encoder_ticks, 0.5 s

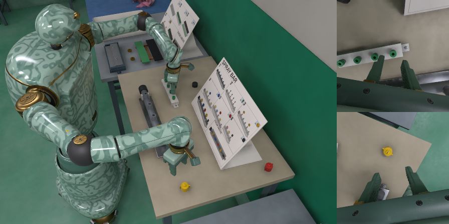R joints 109 40 -99 69 -117 108 -154, 604 -308 157, -1 0 -100, -53 -85 0, 52. L joints 101 38 -98 95 121 -100 88, 524 189 89, -1 1 -100, -1 -100 -1, 36. Torso joints 277. Base. Camera 668 -858 1023, -12 68 -72, 99 14 -3
3283,2503,917,2833,718,3278,296,52,3198,2481,931,3132,3426,910,3044,36,277,0,0,2048

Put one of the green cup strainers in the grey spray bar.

3174,2438,922,2706,731,3161,241,52,3175,2481,930,3131,3394,932,3037,36,277,0,0,2048
